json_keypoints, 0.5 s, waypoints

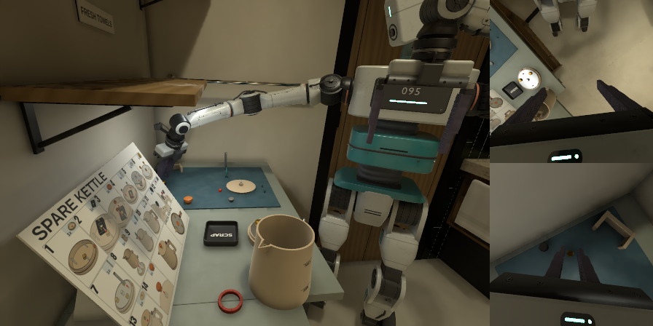R 341 -827 849, -5 -43 -90, -99 11 0, 30. L 439 -37 1137, 0 0 -100, 0 100 0, 128. Base. Camera 1043 -163 1261, -86 -36 -35, -40 91 5
{"right": {"points": [347.4, -774.8, 956.7, 366.4, -829.5, 848.7, 316.2, -824.0, 848.8]}, "left": {"points": [439.0, -37.1, 1257.4, 438.9, 36.9, 1137.4, 439.0, -111.1, 1137.4]}, "base": [0.0, 0.0, 0.000]}

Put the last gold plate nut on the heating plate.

{"right": {"points": [349.6, -773.4, 933.5, 368.6, -828.0, 825.3, 318.4, -822.4, 825.5]}, "left": {"points": [438.9, -37.3, 1257.4, 438.9, 36.8, 1137.4, 438.9, -111.2, 1137.4]}}
